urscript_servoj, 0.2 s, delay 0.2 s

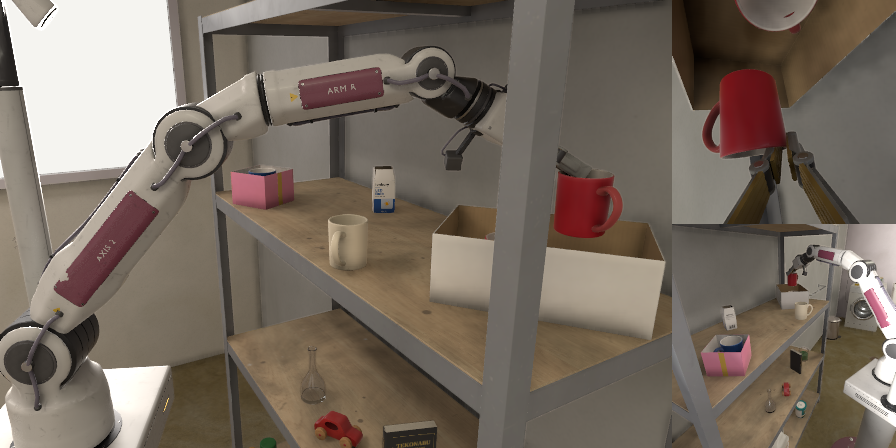R joints 1 33 48 1 40 -1, 833 -17 1310, 86 -1 -51, 1 100 0, 8. Camera 398 -757 1460, 9 95 -29, 100 -10 -1
servoj([0.0243, 0.5842, 0.8348, 0.0179, 0.6911, -0.0183])
rq_move(241)

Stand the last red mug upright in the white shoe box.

servoj([0.0236, 0.6000, 1.0277, 0.0205, 0.4829, -0.0247])
rq_move(255)
